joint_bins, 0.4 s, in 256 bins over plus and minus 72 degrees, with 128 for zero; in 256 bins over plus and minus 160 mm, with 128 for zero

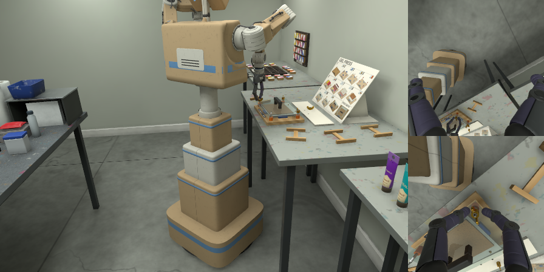R joints 109 2 -133 115 -44 1 -169, 304 -123 894, 0 1 -100, 100 8 0, 22, tips 0 -20 146, 0 19 147. L joints 143 43 -141 89 -81 36 -47, 391 430 1129, 0 0 -100, 98 18 0, 126, tips 0 101 127, 0 -103 129. Torso joints 553. Base. Camera -1158 -1090 1412, 65 65 -40, 68 -73 -6

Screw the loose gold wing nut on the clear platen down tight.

128 127 126 127 130 128 127 30 128 131 128 128 124 128 128 128 128 128 128 128 128 255 128 128 128 128 128 128 128 128 128 128
